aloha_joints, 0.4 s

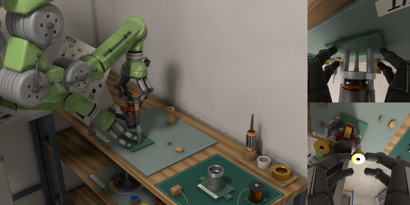R joints -16 -27 93 39 114 153 -161, 423 -98 204, -14 -6 -99, 38 -93 0, 22, tips 18 -19 131, 18 19 130, -18 19 130, -18 -19 130. L joints -40 -11 -11 110 156 47 95, 430 -49 41, 65 -37 -66, 48 88 -2, 92, tips 18 54 147, 18 -54 146, -18 -54 147, -18 54 147. Torso joints 802. Base. Camera -329 -1300 927, 51 73 -46, 81 -59 -5
[-0.693, -0.194, -0.189, 1.917, 2.721, 0.819, 1.660, 0.73, 0.018, 0.054, 0.147, 0.018, -0.054, 0.146, -0.018, -0.054, 0.147, -0.018, 0.054, 0.147, -0.288, -0.464, 1.623, 0.688, 1.995, 2.675, -2.805, 0.17, 0.018, -0.019, 0.131, 0.018, 0.019, 0.130, -0.018, 0.019, 0.130, -0.018, -0.019, 0.130, 0.802, 0.000, 0.000, 0.000]

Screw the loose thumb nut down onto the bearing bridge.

[-0.716, -0.182, -0.198, 1.887, 2.657, 0.821, 1.706, 0.82, 0.018, 0.053, 0.147, 0.018, -0.067, 0.145, -0.018, -0.054, 0.147, -0.018, 0.054, 0.147, -0.260, -0.436, 1.530, 0.801, 1.960, 2.798, -2.479, 0.03, 0.018, -0.009, 0.124, 0.018, 0.002, 0.121, -0.018, 0.001, 0.121, -0.018, -0.001, 0.121, 0.800, 0.000, 0.000, 0.000]
